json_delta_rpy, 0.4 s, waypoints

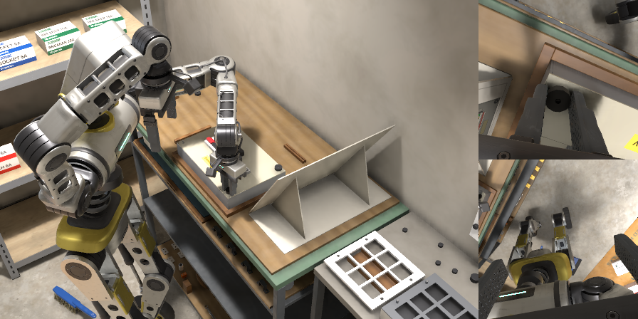R 297 -167 533, 0 0 -100, 0 -100 0, 110. L 368 114 94, 0 0 -100, -82 57 0, 24. Base. Camera 664 -1083 1281, -16 74 -66, 98 19 -3

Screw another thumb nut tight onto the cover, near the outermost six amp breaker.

{"right": {"position": {"x": 0.5, "y": 0.1, "z": -0.1}}, "left": {"position": {"x": -0.1, "y": 0.1, "z": -2.0}, "rotation": {"roll": 0.0, "pitch": 0.0, "yaw": -55.2}, "grip": 0.16}}
